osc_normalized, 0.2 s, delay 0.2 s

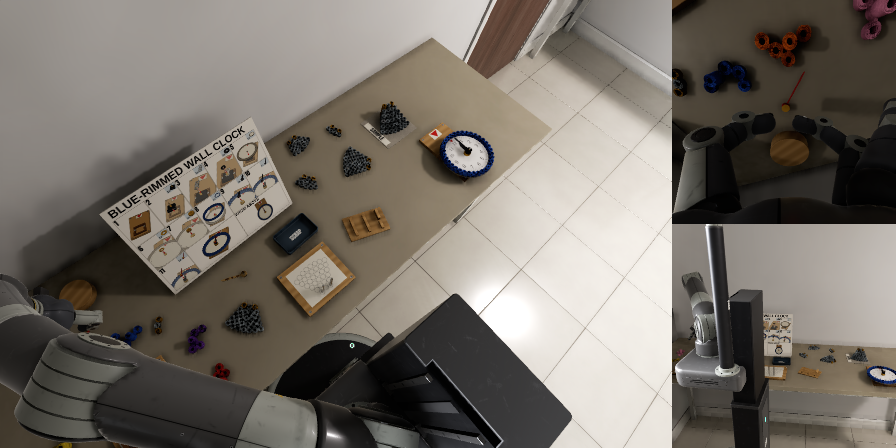R 417 -598 60, 0 1 -100, 92 -40 0, 20, tips 0 -23 158, 30 125 157, 0 21 160, -30 124 157. Base. Camera 95 -117 1049, -33 -29 -90, -77 64 8

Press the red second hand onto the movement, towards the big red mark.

[-0.001, -0.012, -0.029, 0.000, 0.000, 0.000, 0.74, 0.000, 0.000, 0.000, 0.000, 0.000, 0.000, 0.000, 0.000, 0.000, 0.000, 0.000, 0.000, 0.000, 0.000, 0.000]
